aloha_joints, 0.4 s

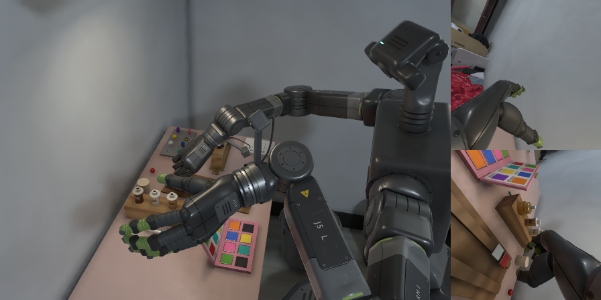R joints 81 22 -75 89 58 -48 -35, 619 39 77, 64 0 -77, 0 100 0, 24, tips 15 20 124, 15 74 125, 6 43 74, -10 40 66, -21 39 60. L joints 14 94 32 133 40 -97 150, 445 468 417, 96 8 -25, 8 -100 1, 96, tips 15 12 123, 21 -106 124, 4 -106 125, -13 -107 122, -28 -104 102. Torso joints 183. Base. Camera 204 805 824, 27 -75 -60, -93 -36 3
[0.238, 1.648, 0.554, 2.328, 0.690, -1.693, 2.621, 1.00, 0.015, 0.012, 0.123, 0.021, -0.106, 0.124, 0.004, -0.106, 0.125, -0.013, -0.107, 0.122, -0.028, -0.104, 0.102, 1.418, 0.380, -1.301, 1.550, 1.008, -0.832, -0.613, 0.25, 0.015, 0.020, 0.124, 0.015, 0.074, 0.125, 0.006, 0.043, 0.074, -0.010, 0.040, 0.066, -0.021, 0.039, 0.060, 0.183, 0.000, 0.000, 0.000]

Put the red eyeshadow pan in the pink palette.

[0.238, 1.647, 0.555, 2.328, 0.690, -1.694, 2.620, 1.00, 0.015, 0.012, 0.123, 0.021, -0.106, 0.124, 0.004, -0.106, 0.125, -0.013, -0.107, 0.122, -0.028, -0.104, 0.102, 1.366, 0.374, -1.317, 1.486, 1.000, -0.761, -0.669, 0.25, 0.015, 0.020, 0.124, 0.015, 0.074, 0.125, 0.006, 0.044, 0.074, -0.010, 0.040, 0.066, -0.021, 0.039, 0.059, 0.183, 0.000, 0.000, 0.000]
